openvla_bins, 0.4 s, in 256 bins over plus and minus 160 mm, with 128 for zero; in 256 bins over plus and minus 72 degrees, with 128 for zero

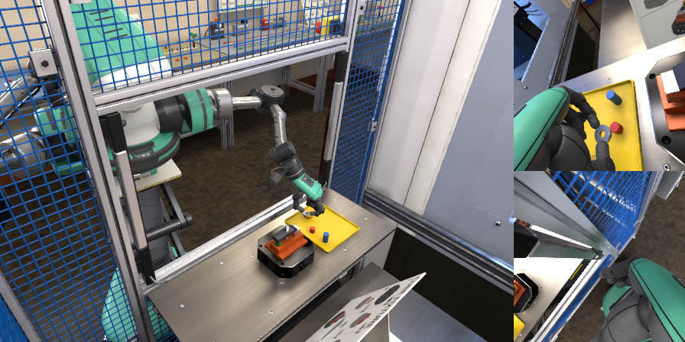R -353 -64 872, 75 32 58, -30 94 -13, 96, tips 15 -12 123, 21 106 124, 4 106 125, -13 107 122, -28 104 102. L 162 139 1145, -2 83 56, -91 -25 34, 9, tips 18 -30 106, 18 -63 108, 6 -45 64, -10 -42 57, -22 -41 52. Base. Camera 821, 2 -83 -56

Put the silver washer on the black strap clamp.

128 128 128 128 128 128 255 128 128 128 128 128 128 128 128 128 128 128 128 128 128 128 94 129 61 128 128 128 13 128 128 128 128 128 128 128 128 128 128 128 128 128 128 128 128 128 128
